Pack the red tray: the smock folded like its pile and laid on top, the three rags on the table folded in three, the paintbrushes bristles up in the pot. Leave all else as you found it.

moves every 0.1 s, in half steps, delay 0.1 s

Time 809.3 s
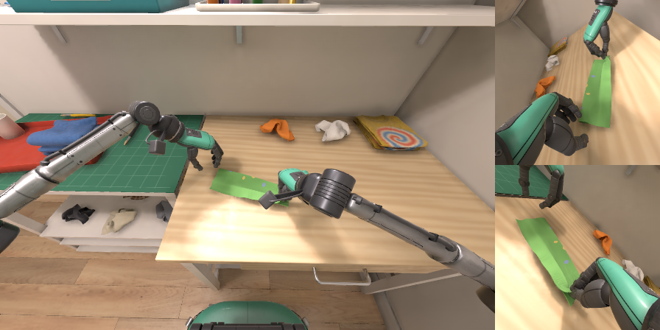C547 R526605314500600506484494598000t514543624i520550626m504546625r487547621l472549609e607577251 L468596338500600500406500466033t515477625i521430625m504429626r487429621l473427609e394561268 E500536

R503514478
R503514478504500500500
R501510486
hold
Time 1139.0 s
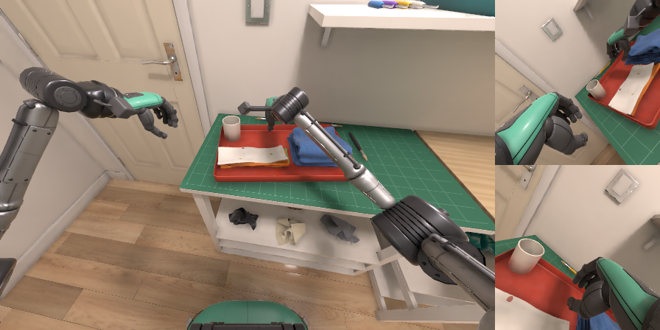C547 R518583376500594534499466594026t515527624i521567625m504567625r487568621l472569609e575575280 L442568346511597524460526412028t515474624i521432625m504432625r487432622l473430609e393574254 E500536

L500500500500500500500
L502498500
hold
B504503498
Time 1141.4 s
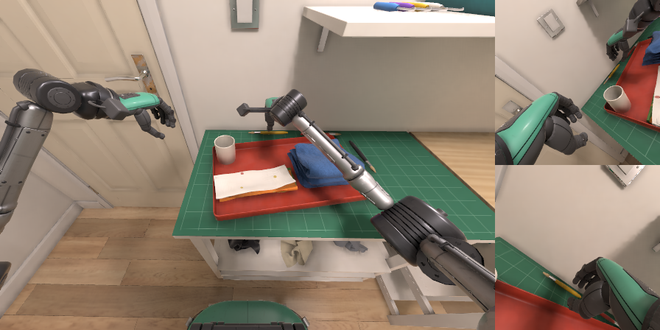C547 R518583377500594534500466594026t515527624i521567625m504567625r487568621l472569609e575575280 L442568346511597524460526412028t515474624i521432625m504432625r487432622l473430609e392574253 E500536

R502526538498498500500t500501500
R500534548496498500500i500499500
R502532548
R500532546498498500500
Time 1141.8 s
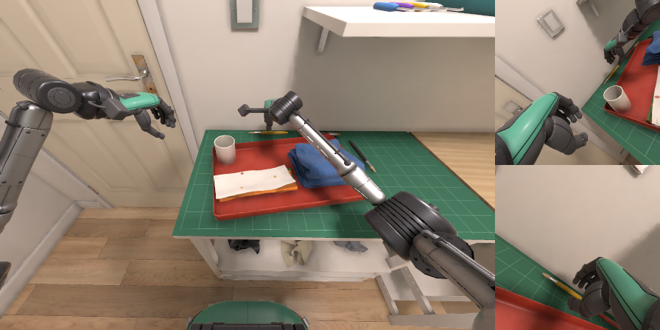C547 R518590385500595532499468595024t515527624i521567625m504567625r487568621l472569609e570574282 L442568346511597524460526412028t515474624i521432625m504432625r487432622l473430609e392574253 E500536

R502534546
R502536544
R502540540
R502542538
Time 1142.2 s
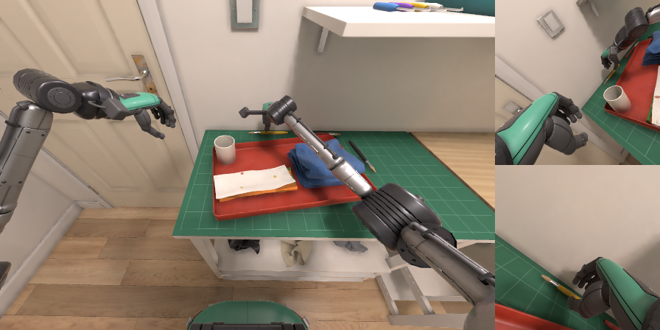C547 R518597394500595531498469595024t515528624i521566625m504567625r487568621l472569609e566572285 L442568346511597524460526412028t515474624i521432625m504432625r487432622l473430609e392574254 E500536

R502542534
R501526520
R500508506500500500500
hold
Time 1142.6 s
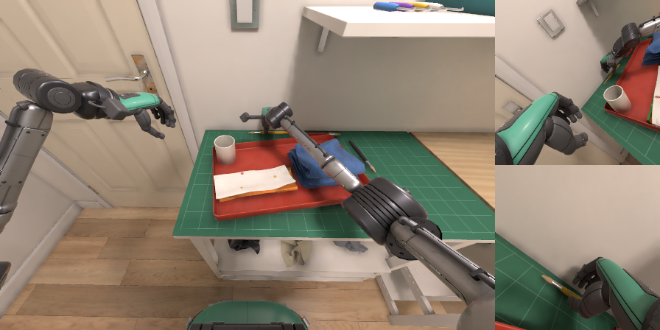C547 R518604399500595531498469595024t515528624i521566625m504567625r487568621l472569609e560570287 L442568346511597524460526412028t515474624i521432625m504432625r487432622l473430609e392574253 E500536

hold
R500506502
R500516506
R500520508
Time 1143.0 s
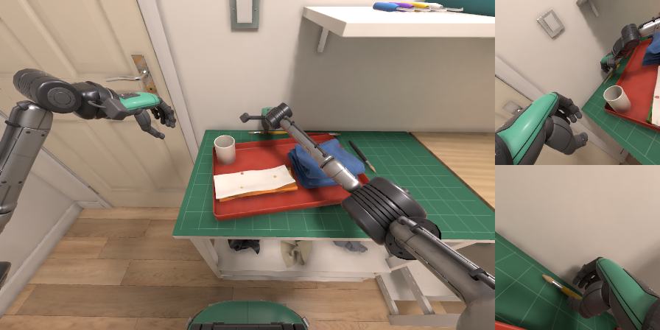C547 R518605400500595531498469595024t515528624i521566625m504567625r487568621l472569609e560570287 L442568346511597524460526412028t515474624i521432625m504432625r487432622l473430609e392574254 E500536

R500520506
R500518506
R500516504
R500510500494500500500
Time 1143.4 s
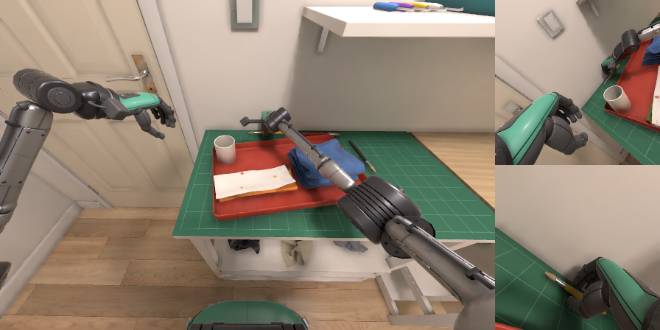C547 R518609401500595531498469595024t515528624i521566625m504567625r487568621l472569609e558569287 L442568346511597524460526412028t515474624i521432625m504432625r487432622l473430609e392574254 E500536

R500504494488500501500
R500500492486500501500t500499500
R499500490486500501500
R499502490486500501500
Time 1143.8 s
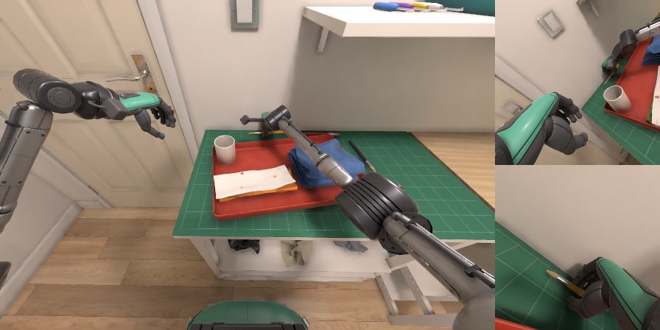C547 R518610399500598522498478598025t515527624i521566625m504568626r487568621l472569609e556567288 L442568346511597524460526412028t515474624i521432625m504432625r487432622l473430609e392574254 E500536

R499504490486500501500
R499506490484500501500m500496499
R501508490484500501500
Rm500493499
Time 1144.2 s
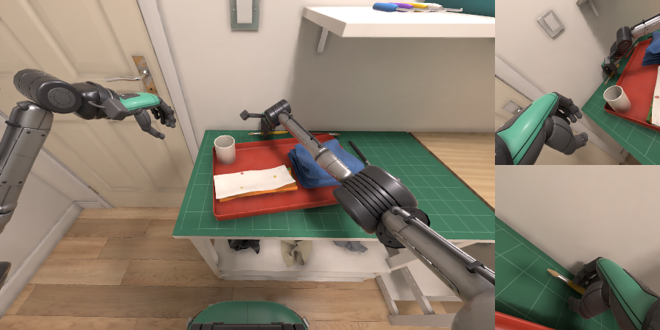C547 R518609398500599513498487599026t515527624i521567625m504570625r487568621l472569609e554564290 L442568346511597524460526412028t515474624i521432625m504432625r487432622l473430609e392575254 E500536

Rm500493499
hold
hold
Rm501497501
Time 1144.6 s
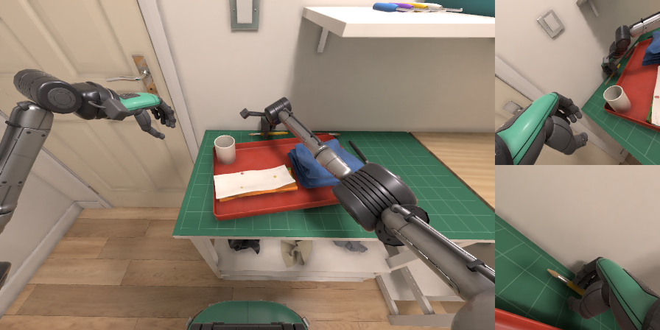C547 R518609397500599512498488599022t515527624i521566625m504562623r487568621l472569609e554564290 L442568346511597524460526412028t515474624i521432625m504432625r487432622l473430609e392575254 E500536

hold
Rm500504503
Rm500507504
Rm500509504
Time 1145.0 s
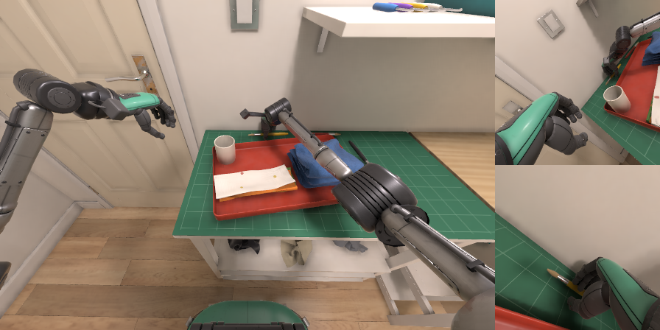C547 R518610397500599512498488599020t515527624i521566625m504559623r487568621l472569609e554564290 L442568346511597524460526412028t515474624i521432625m504432625r487432622l473430609e392575254 E500536

R500504500i501501500m500510504
R500498502502496500500m500512505
R500494506504494500500m500511504
R500494508504496502500m500507503
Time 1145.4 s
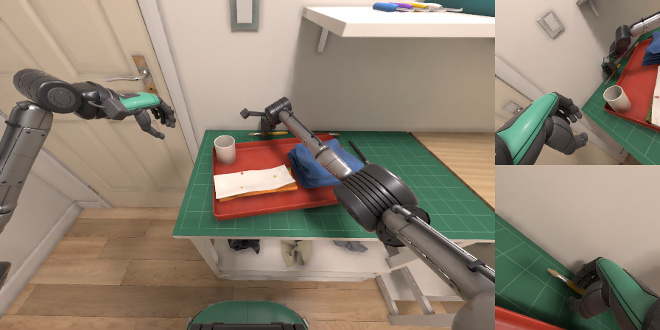C547 R518609397500599513496487599026t515527624i522567625m504569627r487568621l472569609e555564290 L442568346511597524460526412028t515474624i521432625m504432625r487432622l473430609e392574254 E500536

R501496510502498502500i499500500m500504501
R501500512m500497499
R501508510m500495498
R500512506m500495498
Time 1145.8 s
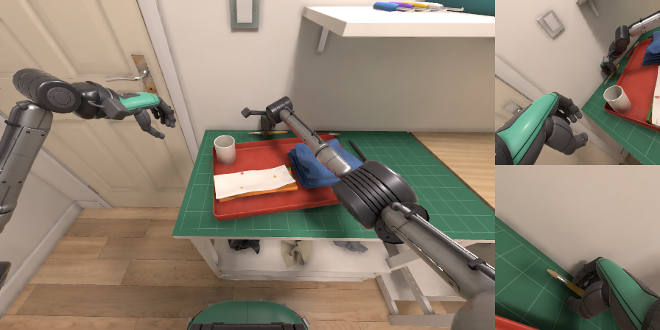C547 R518609399499599514495486599027t515527624i521567625m504570627r487568621l472569609e554563290 L442568346511597524460526412028t515474624i521432625m504432625r487432622l473430609e392574254 E500536

R502512502
hold
hold
Rl500499500
Rt500505500r500496500l500495500
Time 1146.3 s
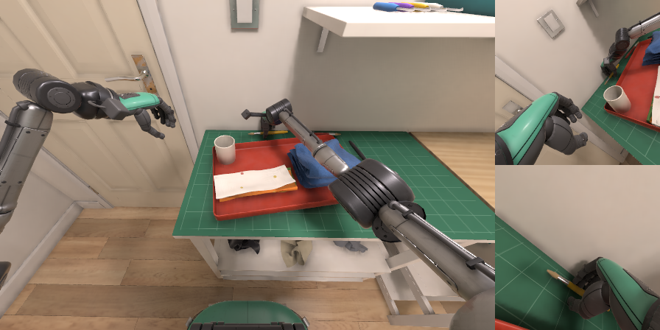C547 R518610400499599514495486599025t515527624i521567625m504567625r487568621l472569609e552562291 L442568346511597524460526412028t515474624i521432625m504432625r487432622l473430609e392574254 E500536

Rl500495500
Rr500495500l500494500
Rt500504500r501500500l500494500
Rt500504500r500501500l500494500
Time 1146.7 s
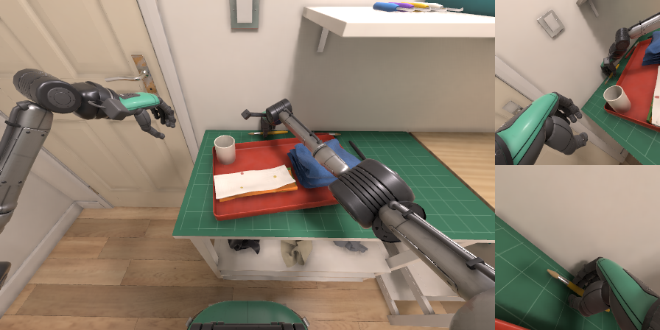C547 R518610400499599514495486599021t515532624i521567625m504567625r487564622l472563609e552562291 L442568346511597524460526412028t515474624i521432625m504432625r487432622l473430609e392574254 E500536

Rt500504500l501494500
Rt500504500l501494500
Rt500504500l500495500
Rt500504500
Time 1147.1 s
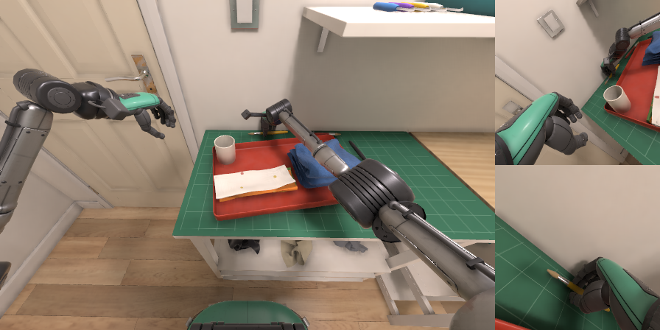C547 R518610400499599514495486599016t515537624i521567625m504567625r487566622l473555610e552562291 L442568346511597524460526412028t515474624i521432625m504432625r487432622l473430609e392574254 E500536

Rt500504500
Rt499504500
Rt500500499l500506500
Rt500504498i500497499m500498499r500499500l500511500
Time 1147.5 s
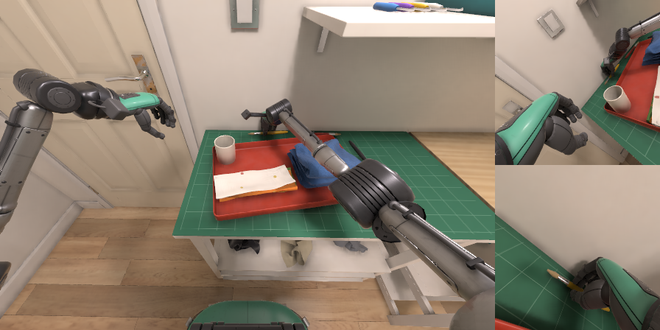C547 R518610400499599514495486599011t515541624i521567625m504567625r487566622l472554609e552562291 L442568346511597524460526412028t515474624i521432625m504432625r487432622l473430609e392574254 E500536

Rt501504498
hold
Rt500502499
hold
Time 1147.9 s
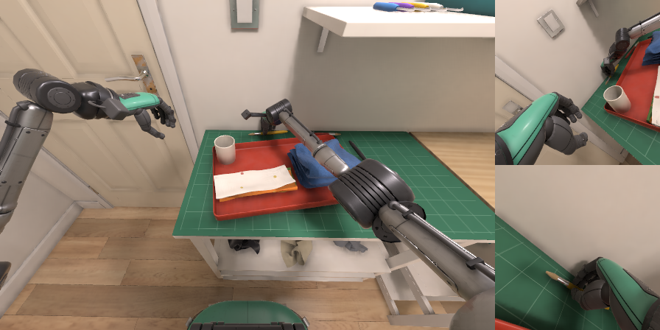C547 R518610400499599514495486599005t516546622i521565624m504566625r487565622l472564609e552562291 L442568346511597524460526412028t515474624i521432625m504432625r487432622l473430609e392574254 E500536

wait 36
R500494498
R500486496
R500480496m500499500r500499500
R500476494t500501500i500499500m500499500
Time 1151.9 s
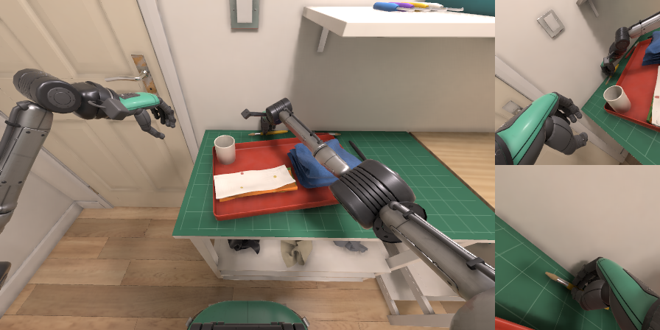C547 R518609399499599514495486599005t516546622i521564624m504566625r487565622l472564609e553562291 L442568346511597524460526412028t515474624i521432625m504432625r487432622l473430609e392574253 E500536

R500478494t500502499i500498500m500499500r500499500
R500480494t499496503i500499501m500497501r500495500l500494500
R500480494t499496503i500499501m500497501
R500480492t499497502i500498501m500496500r500495500l501494500e516498499
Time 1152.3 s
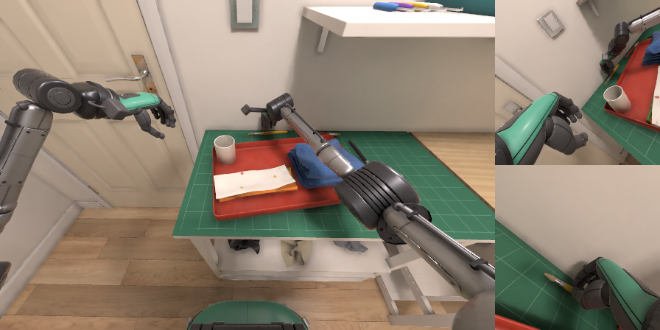C547 R518605399499599514495486599003t516546622i521563625m504564625r487563622l472563610e555563290 L442568346511597524460526412028t515474624i521432625m504432625r487432622l473430609e392574254 E500536

R502482492i500496500m500495500r500495500l501494500
R500482494t500501500i500495500m500495500r500495500l500495500
R500488496i500495500m500495500r500495500
Ri500495500m500495500r500495500
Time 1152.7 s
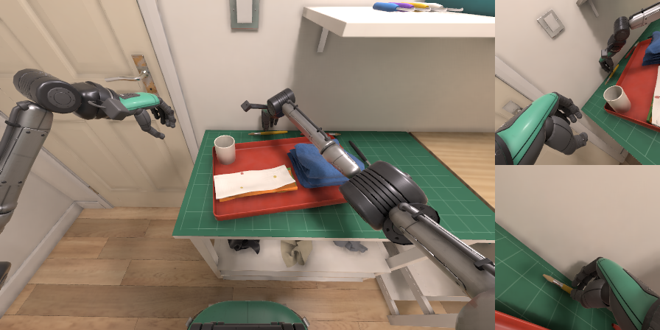C547 R518601397499599514495486599001t515543624i521559625m504558625r487556622l472554610e558563290 L442568346511597524460526412028t515474624i521432625m504432625r487432622l473430609e392574254 E500536

Ri500495500m500495500
Ri500494500m500495500
Ri500496500m500499500
R500502502t500499500i500499500m500501500r500502500l500502500
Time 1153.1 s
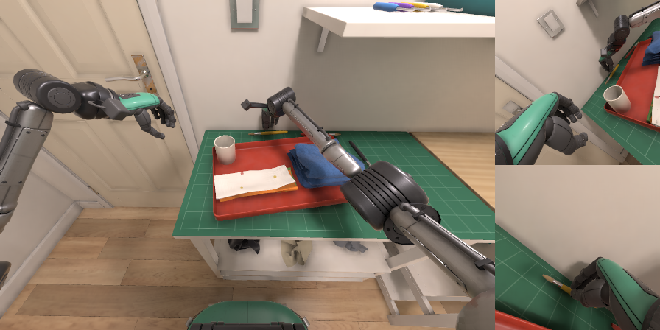C547 R518601397499599514495486599000t515543625i521554626m504553626r487551622l472553610e558563290 L442568346511597524460526412028t515474624i521432625m504432625r487432622l473430609e392574253 E500536

R500506506498500500500t500499499i500500499
R503508510t501493499i500505499m500507499r500508500l500506500
R503508510496500500500t501498500i500501500m500501500r500502500l500502500
R502510508t500494500i500506500m500505500r500506500l500506500
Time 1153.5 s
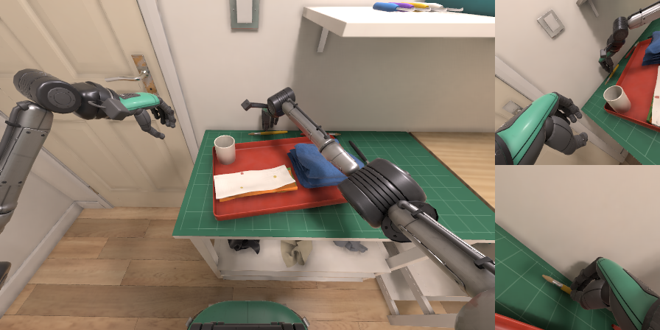C547 R518602398499599513495487599000t515540624i521554625m504555625r487554622l472556610e556561291 L442568346511597524460526412028t515474624i521432625m504432625r487432622l473430609e392574254 E500536

R500508508498500500500t500490500i500510500m500509500r500508500l500506500
R500504506l500506500
Rr500506500l500507500
hold
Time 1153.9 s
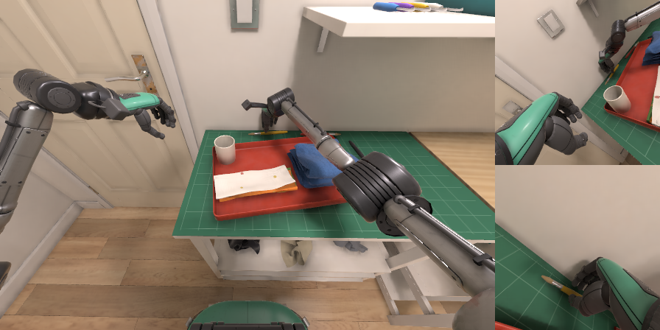C547 R518604400499599511495489599019t515530624i521564625m504564625r487563622l472563610e553559292 L442568346511597524460526412028t515474624i521432625m504432625r487432622l473430609e392574253 E500536

hold
R502506502
R500512504
R500514506
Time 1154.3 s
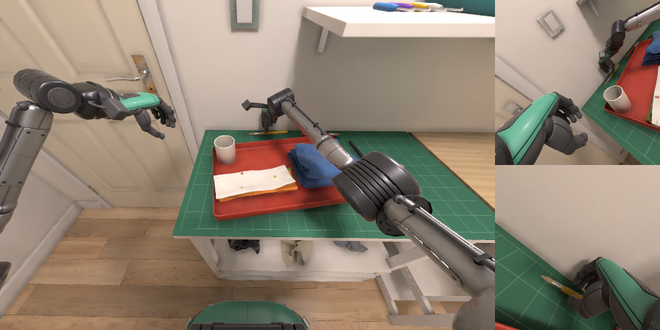C547 R518604400499599511495489599023t515528624i521566626m504566625r487566622l472568610e553559292 L442568346511597524460526412028t515474624i521432625m504432625r487432622l473430609e392574254 E500536

R500512504
R500512504
R500514502
R500516502
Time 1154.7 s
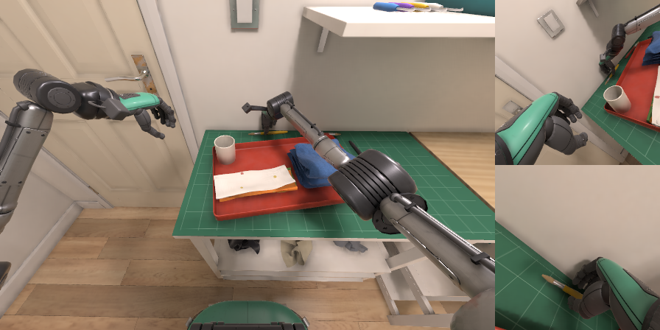C547 R518607401499599511495489599023t515528624i521566626m504565625r487566622l472568610e550558292 L442568346511597524460526412028t515474624i521432625m504432625r487432622l473430609e392574254 E500536

R500518502
R500516502m500502501
R500514502
R500512500m499503501
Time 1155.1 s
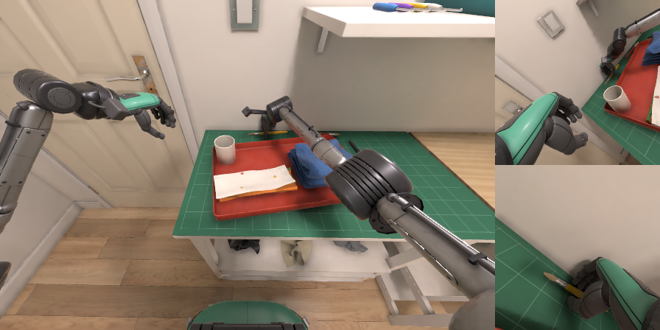C547 R518610402499599512495488599022t515528624i521566626m504564625r487566622l472568610e549558293 L442568346511597524460526412028t515474624i521432625m504432625r487432622l473430609e392575254 E500536

Rm499503500
Rm499504500
hold
R502504502498500500500m500504501
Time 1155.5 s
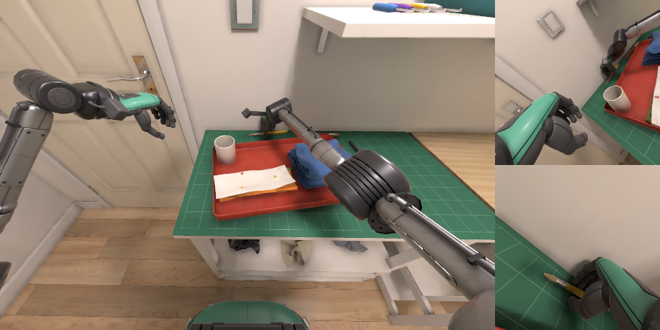C547 R518611402499599512495488599022t514528624i521566626m504564625r487566622l472568610e549558293 L442568346511597524460526412028t515474624i521432625m504432625r487432622l473430609e392575254 E500536

R502506502496500500500
R502506500492498500500m500504501
R502506496488498501500m500505501
R502506494486498499500t501499501
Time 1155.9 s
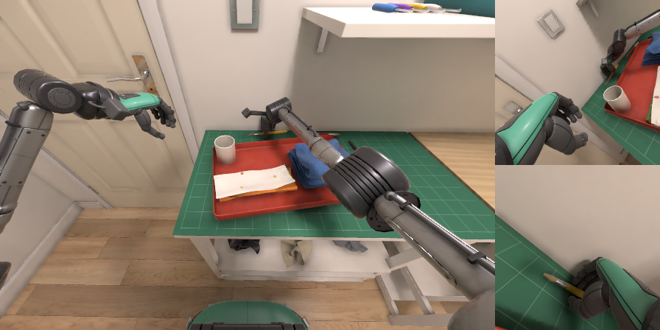C547 R518611402499599510494490599022t515529624i521566626m504565625r487566622l472568610e547556293 L442568346511597524460526412028t515474624i521432625m504432625r487432622l473430609e392575254 E500536

R502504494488498499500
R502502494492498500500t500497501
Rt500496501
Rt500496501
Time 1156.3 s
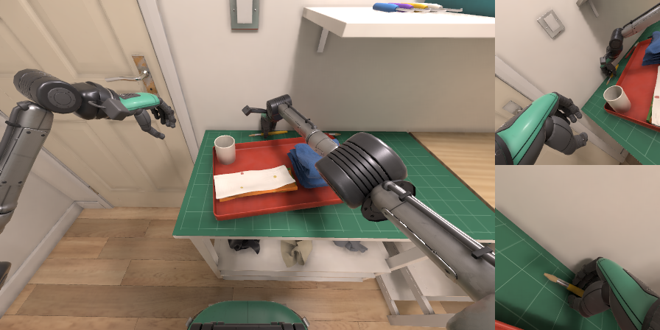C547 R518611400500600504493496600022t516530624i521566626m504567626r487566622l472568610e544550294 L442568346511597524460526412028t515474624i521432625m504432625r487432622l473430609e392575254 E500536

R500502498
Rt499495501m500501500r501500500
hold
Rt499503500i500496500m500496500l500495500
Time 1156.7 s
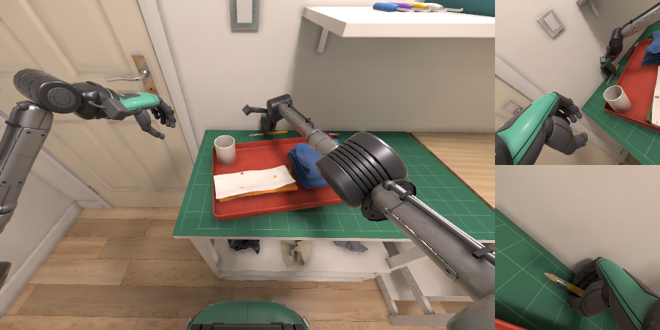C547 R518611400500600503493497600023t516529625i521566626m504568626r488566622l472568610e543550294 L442568346511597524460526412028t515474624i521432625m504432625r487432622l473430609e392574254 E500536

Rt499505500i500494500m500494500l500494500
Rt499506500i500494500m500494500l500494500
Rt500507499i500494499m500493499r499500500l501494500
Rt500508499i500494500m500494499l501494500
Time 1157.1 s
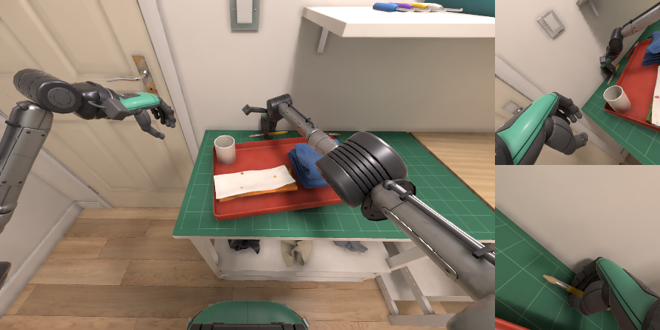C547 R518611400500600503493497600016t515531625i521561626m504563626r488566622l472562610e543550294 L442568346511597524460526412028t515474624i521432625m504432625r487432622l473430609e392575254 E500536

Rt500508499i500495500m500494499l500494500
Rt500505499i500500499m500500499r500499500l500497500
Rt500509497i500498498m500499499
Rt500510496
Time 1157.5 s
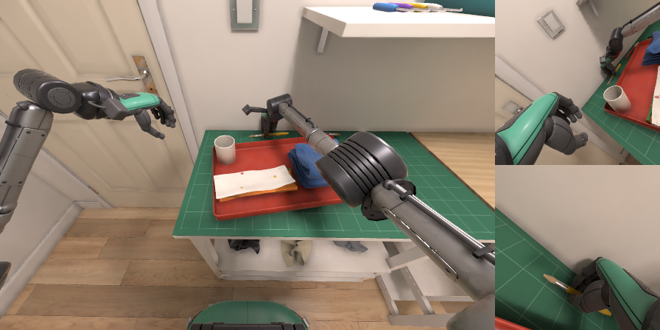C547 R518611400500600503493497600010t515533626i521557626m504559626r487566622l472556610e543550294 L442568346511597524460526412028t515474624i521432625m504432625r487432622l473430609e392575254 E500536

Rt500510497i500495499m500497499r500499500l500499500
hold
Rr500499500
Rr500499500
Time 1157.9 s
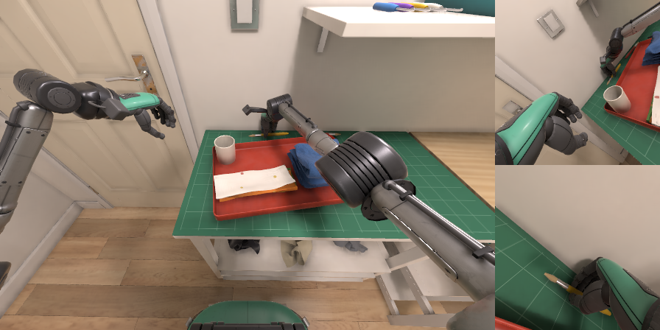C547 R518611400500600503493497600010t515534625i521558626m503559625r487565622l472555610e543550294 L442568346511597524460526412028t515474624i521432625m504432625r487432622l473430609e392574254 E500536

R500500500
R500492500
R500486498e524510501
R502480498
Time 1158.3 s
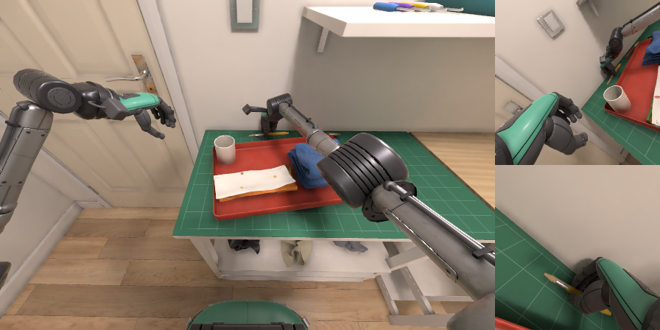C547 R518611400500600502493498600009t515534625i521558626m503560625r487564622l472555610e544551294 L442568346511597524460526412028t515474624i521432625m504432625r487432622l473430609e392574253 E500536

R502480496
R498480494
R498482494
R500482494
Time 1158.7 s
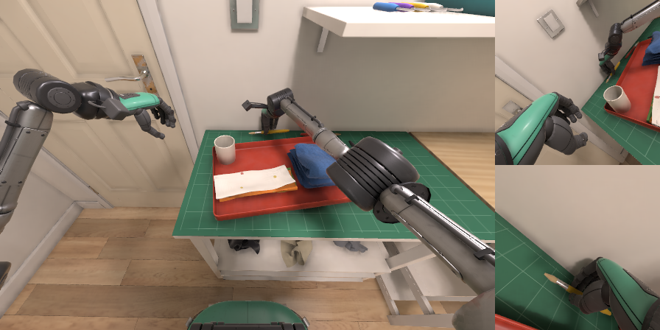C547 R518607399500600503493497600009t515534625i521558626m503560625r487564622l472555610e549553294 L442568346511597524460526412028t515474624i521432625m504432625r487432622l473430609e392574254 E500536

R502482492
R502482492
R500482494
R500482494
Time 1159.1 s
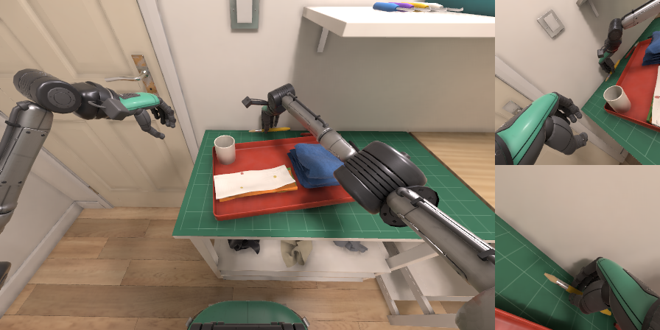C547 R518603398500600503493497600009t515534625i521558626m503560625r487564622l472555610e553554294 L442568346511597524460526412028t515474624i521432625m504432625r487432622l473430609e392574254 E500536

R500484494
R500490496
hold
hold
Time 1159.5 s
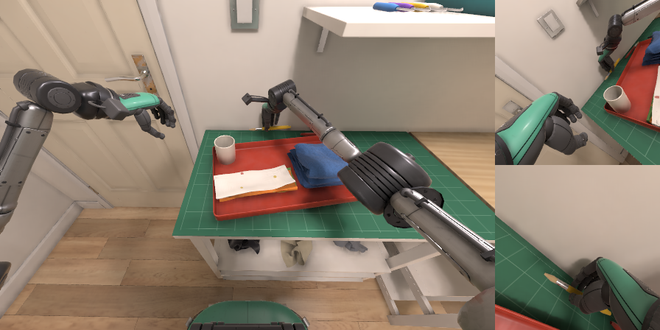C547 R518600397500600503493497600009t515534625i521558626m503560625r487564622l472555610e555555293 L442568346511597524460526412028t515474624i521432625m504432625r487432622l473430609e392574254 E500536

R492480490499502512500
R483460479499504524500e540514492
R481452473500506530500i499494498r500499500
R479452473500506532500
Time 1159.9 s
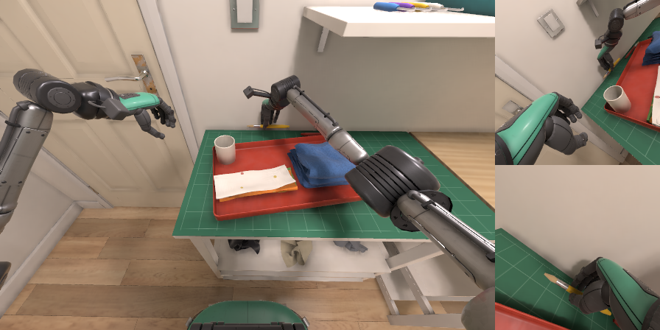C547 R515594393486599502496498600009t515535625i521558626m503560625r487564622l472555610e561557292 L442568346511597524460526412028t515474624i521432625m504432625r487432622l473430609e392574253 E500536

R477452475500508532500
R479454475498508530500
R477456475498506530500
R477456475500506532500
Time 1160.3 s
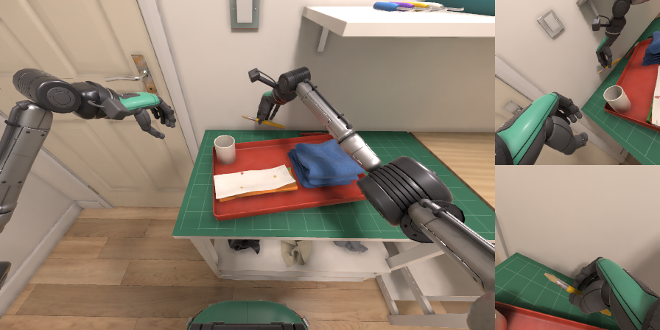C547 R510584388465593502502499600009t515534625i520558626m503559625r487563622l472555610e566561290 L442568346511597524460526412028t515474624i521432625m504432625r487432622l473430609e392574253 E500536

R475462475500506532500
R475466477500508530500
R471470479500510530500
R469472480502510532500
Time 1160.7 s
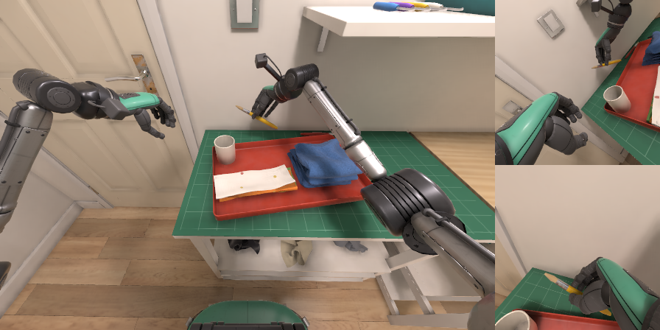C547 R505577383447585503507501600009t515534625i520558626m503559625r487563622l472555610e568565288 L442568346511597524460526412028t515474624i521432625m504432625r487432622l473430609e392574254 E500536

R469472480502510532500
R471472479502508532500
R469472480500508532500
R469474480500510532500e497524484
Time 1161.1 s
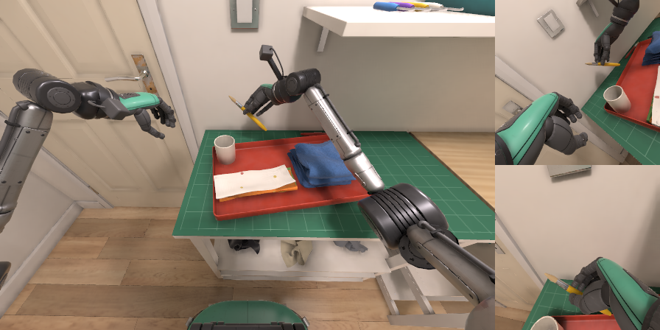C547 R498571379429570507514504599009t515534625i520558626m503559625r487563622l472555610e568571285 L442568346511597524460526412028t515474624i521432625m504432625r487432622l473430609e392574254 E500536

R469478482502510530500
R469482484504508530500
R471484485504508532500e495526482
R471486485502508532500e503522482
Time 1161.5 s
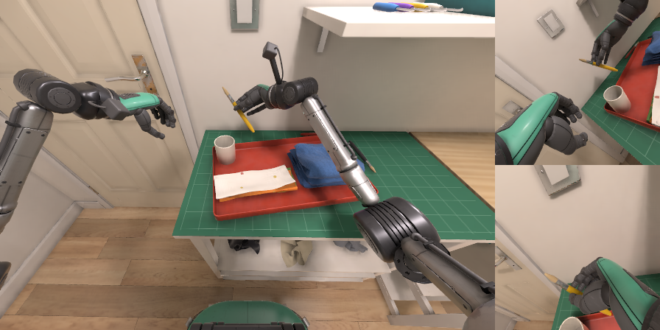C547 R491566375416553513520508598009t515534625i520558626m503559625r487563622l472555610e567577281 L442568346511597524460526412028t515474624i521432625m504432625r487432622l473430609e392574254 E500536

R473488485502508532500e499522482
R471488485504508532500e495524480
R471488487504510532500e497520482
R471490487502510530500e497518484
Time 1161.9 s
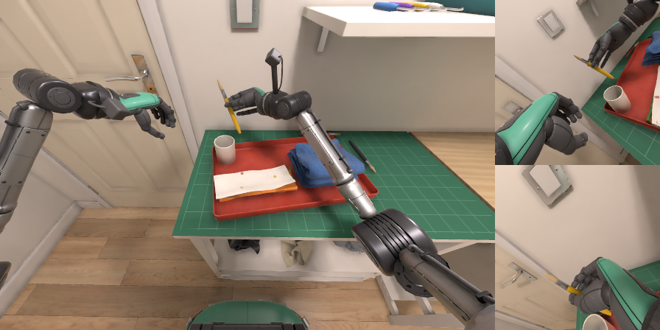C547 R485562372407532519524512596009t515534625i520558626m503559625r487563622l472555610e567582277 L442568346511597524460526412028t515474624i521432625m504432625r487432622l473430609e392574254 E500536

R471490485502508530500e493518484
R471492487504508530500e489518483
R482492491503504520500
hold
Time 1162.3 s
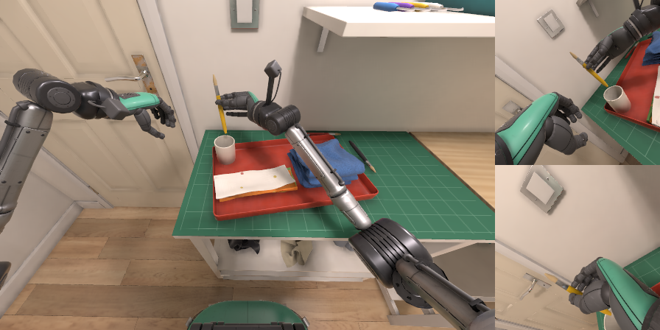C547 R479559370404511525527517595009t515534625i520558626m503559625r487563622l472555610e565586273 L442568346511597524460526412028t515474624i521432625m504432625r487432622l473430609e392574254 E500536

hold
hold
hold
R500514498
R502528494
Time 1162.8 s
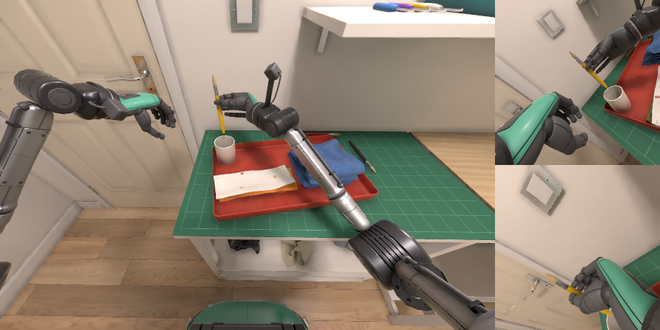C547 R479559370404510525527517595009t515534625i520558626m503559625r487563622l472555610e565586273 L442568346511597524460526412028t515474624i521432625m504432625r487432622l473430609e392575253 E500536

R502536492t500508498m501497499r500499500
R502534492
R502536492
R502534494
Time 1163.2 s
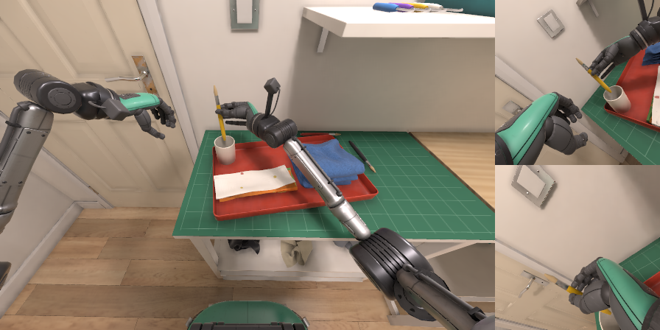C547 R479568368404511525527517595010t515534625i520558626m504559625r487562622l472555610e566589269 L442568346511597524460526412028t515474624i521432625m504432625r487432622l473430609e392575254 E500536

R502534494
R502534492
R502534492
R502532494
